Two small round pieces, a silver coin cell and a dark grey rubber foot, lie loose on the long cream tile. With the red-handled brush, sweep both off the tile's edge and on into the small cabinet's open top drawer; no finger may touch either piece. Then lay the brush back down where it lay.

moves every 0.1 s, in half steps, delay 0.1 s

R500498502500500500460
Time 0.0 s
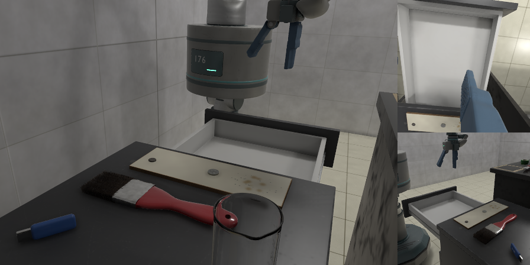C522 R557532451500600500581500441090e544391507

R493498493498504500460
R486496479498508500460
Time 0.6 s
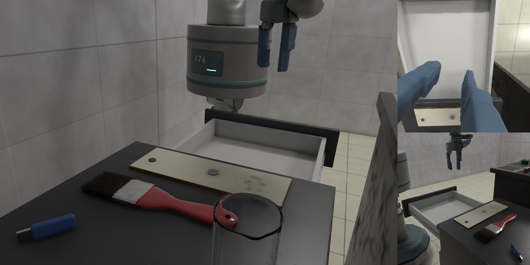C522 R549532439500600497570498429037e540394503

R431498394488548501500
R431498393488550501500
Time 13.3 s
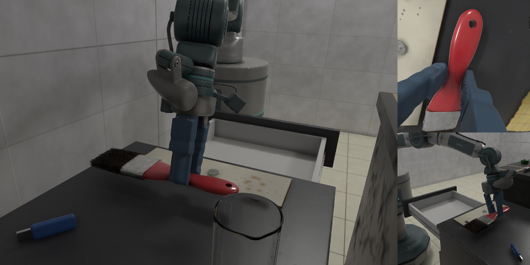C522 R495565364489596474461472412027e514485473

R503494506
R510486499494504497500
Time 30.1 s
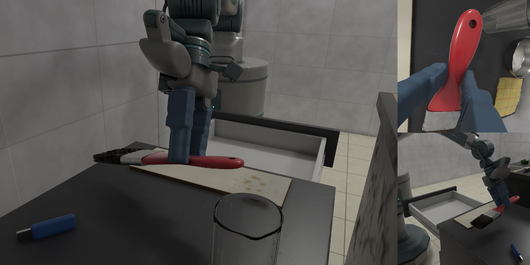C522 R495555356492588454451456424027e513467478

R496568496516486522500
R499546494507492513500
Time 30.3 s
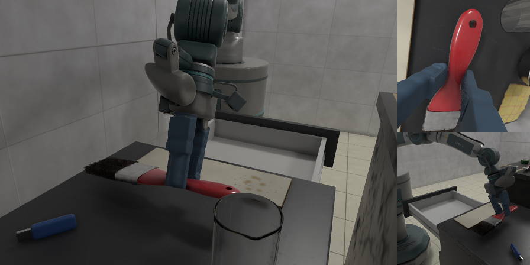C522 R494564355486591461460459418027e514481474

R498528496
R496512500
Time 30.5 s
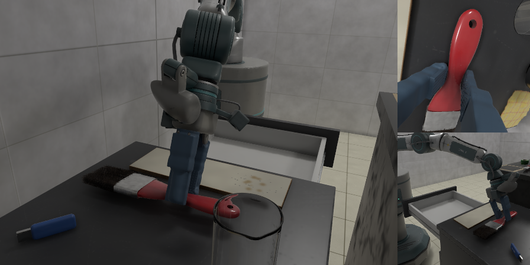C522 R494569354484591462464459416027e515492472

R498504502
hold
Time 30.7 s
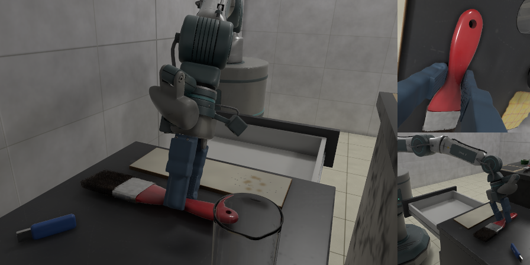C522 R493571354484591462464459416027e515495472

hold
hold
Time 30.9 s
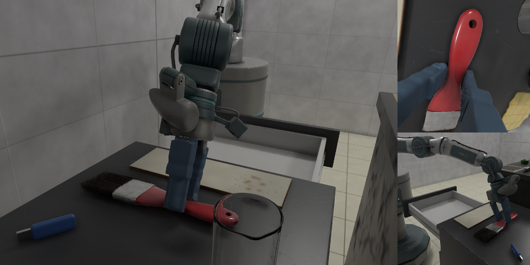C522 R493571353484591462464459416027e515497472

hold
R501496506
R501498506500500500510
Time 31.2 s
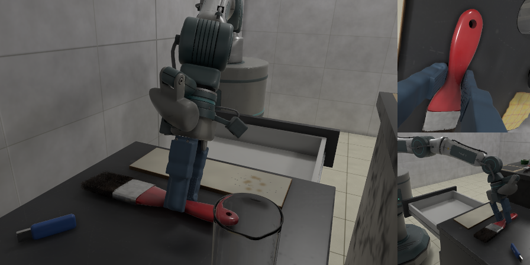C522 R493571353484591462464459417027e515497472

R501498506500500500504
hold
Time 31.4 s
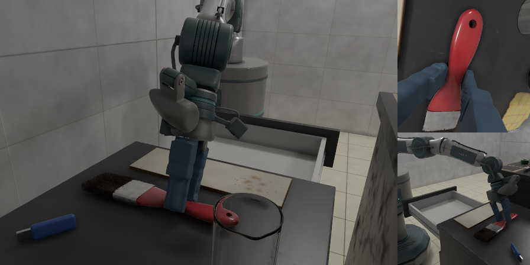C522 R494571353484591462464459416029e515498472

hold
hold
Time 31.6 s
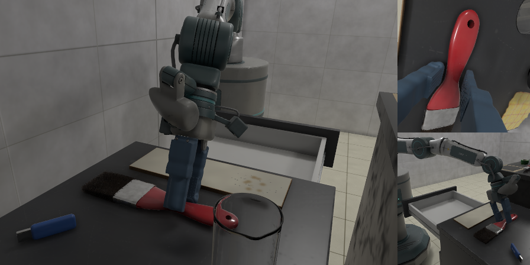C522 R493571353484591462464459416031e515498472

hold
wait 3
R499490506500500500500
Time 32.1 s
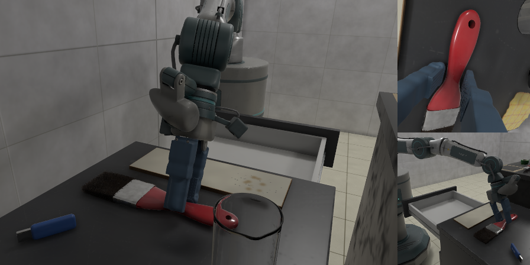C522 R493571353484591462464459416031e515498472

R499480506500500500509
R498458504
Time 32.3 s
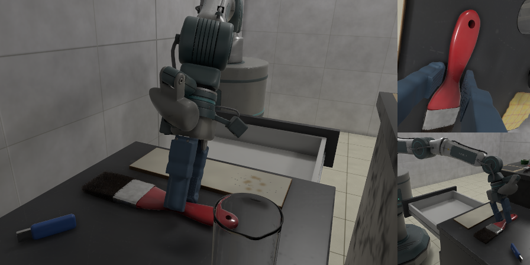C522 R493570353484591462464459416032e515498472

R501436506500500500528
R506414517
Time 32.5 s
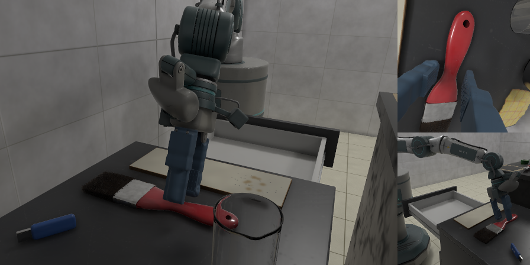C522 R493564353484591462464459416054e515495472

R511402529
R514408539
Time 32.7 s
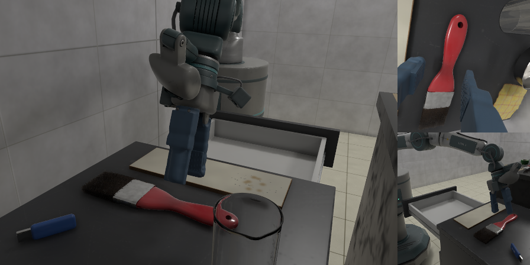C522 R494553356484591462464459416060e516480474

R516432541
R511462527
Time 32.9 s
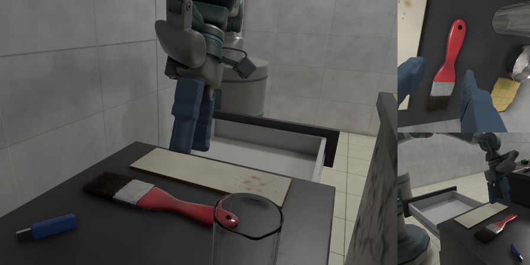C522 R496546360484591462464459416060e517468477

hold
hold
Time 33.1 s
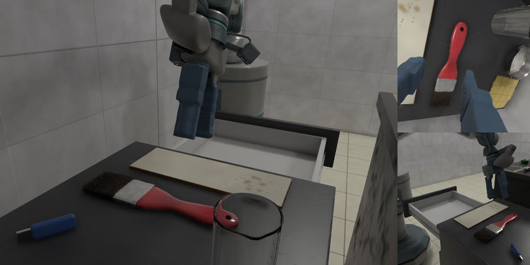C522 R497544361484591462464459416060e517466478

hold
hold
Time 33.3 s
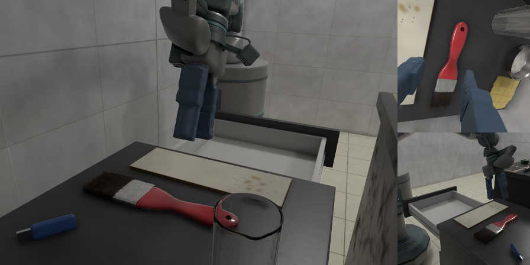C522 R497545361484591463464459416060e517466478

hold
hold
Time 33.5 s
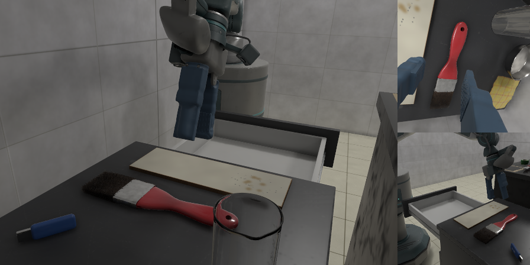C522 R497545361484591463464459416060e517466478

hold
hold
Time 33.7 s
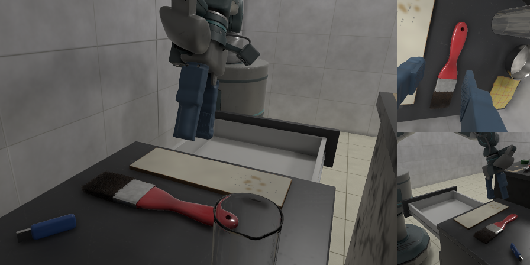C522 R497545361484591463464459416060e517466478

hold
hold
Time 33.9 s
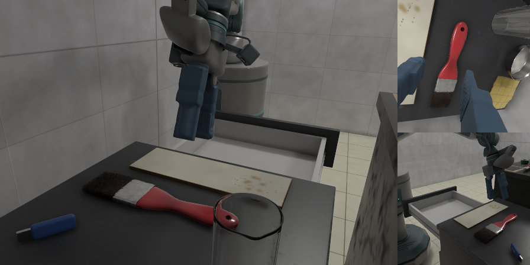C522 R497545361484591463464459416060e517466478

hold
hold
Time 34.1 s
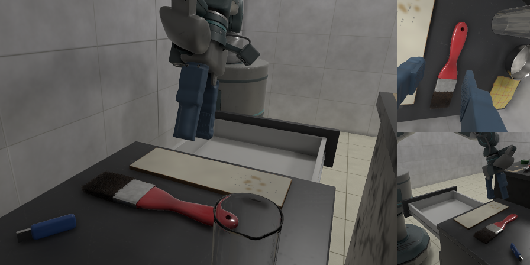C522 R497545361484591463464459416060e517466478

done
